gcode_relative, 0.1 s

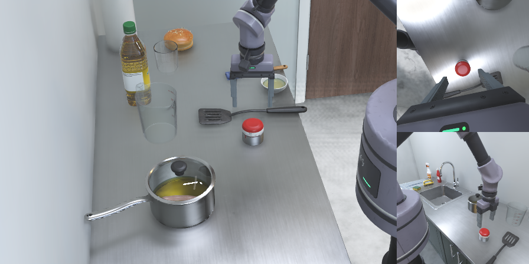R 385 -326 138, 0 0 -100, 99 -17 0, 86. Camera 612 1128 1254, -4 -77 -64, -99 10 -6

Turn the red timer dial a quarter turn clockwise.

M2
